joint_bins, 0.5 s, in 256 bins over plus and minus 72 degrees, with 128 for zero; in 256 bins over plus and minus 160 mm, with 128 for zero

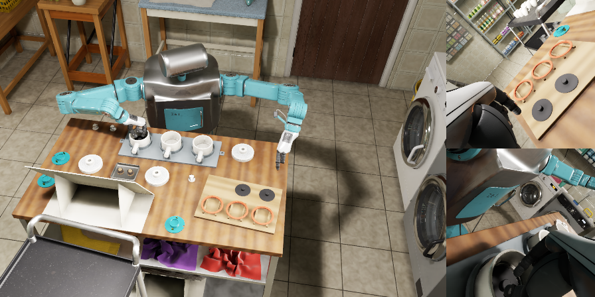R joints 110 77 -65 135 128 -76 -36, 375 -212 58, 0 0 -100, -11 99 0, 8, tips 16 30 124, 16 62 125, 7 45 63. L joints 128 59 -80 73 99 -79 -11, 657 393 138, 0 0 -100, -90 44 0, 51, tips 15 -2 124, 15 -92 125, 6 -44 75. Torso joints 83. Base. Camera 1805 5 1418, -69 9 -72, 10 99 2

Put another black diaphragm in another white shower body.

135 135 136 111 133 114 134 87 127 119 128 127 138 128 128 127 135 115 107 123 108 128 145 120 58 128 113 128 128 144 128 128 128 128 129 128 128 128
